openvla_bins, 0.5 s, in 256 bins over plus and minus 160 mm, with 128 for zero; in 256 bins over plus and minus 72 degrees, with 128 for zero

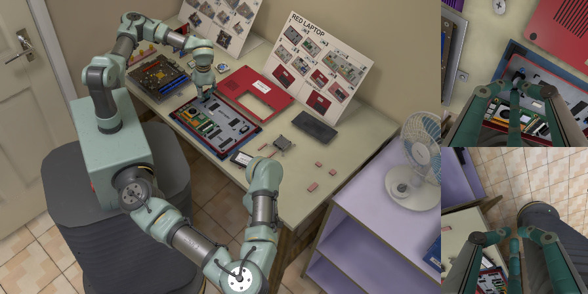R 108 212 1289, -1 61 79, -100 -2 0, 13, tips 0 -15 146, 13 7 146, -13 7 147. L -69 -212 1805, -2 61 79, 98 -15 14, 10, tips 0 13 147, 11 -6 147, -12 -6 147. Base. Camera 2136, 1 -61 -79

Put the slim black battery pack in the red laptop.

128 128 128 128 128 128 25 128 128 128 128 128 128 128 128 128 132 127 114 128 128 128 120 128 153 128 151 114 128 105 115 128 128 128 128
